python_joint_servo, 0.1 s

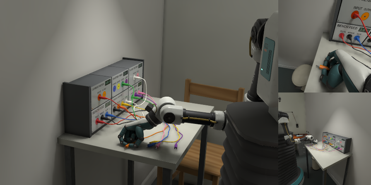R joints -5 15 102 12 -50 45, 468 -287 -3, 27 40 -88, 85 -53 2, 0, tips 18 35 105, 21 57 107, 7 44 64, -10 41 57, -22 41 52. Torso joints 439. Base. Camera 393 963 621, 3 -95 -30, -100 -4 2
arm.servo_j([-0.082, 0.258, 1.778, 0.211, -0.876, 0.787])
arm.gripper.move(0.000)
arm.move_thumb(0.018, 0.035, 0.105)
arm.move_index(0.021, 0.057, 0.107)
arm.move_middle(0.007, 0.044, 0.064)
arm.move_ring(-0.010, 0.041, 0.057)
arm.move_little(-0.022, 0.041, 0.052)
torso.move(0.439)
base.move(0.000, 0.000, 0.000)

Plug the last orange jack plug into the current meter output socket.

arm.servo_j([-0.078, 0.252, 1.830, 0.153, -0.944, 0.878])
arm.move_thumb(0.019, 0.043, 0.102)
arm.move_index(0.020, 0.049, 0.103)
arm.move_middle(0.007, 0.045, 0.063)
arm.move_ring(-0.011, 0.042, 0.056)
arm.move_little(-0.021, 0.041, 0.051)
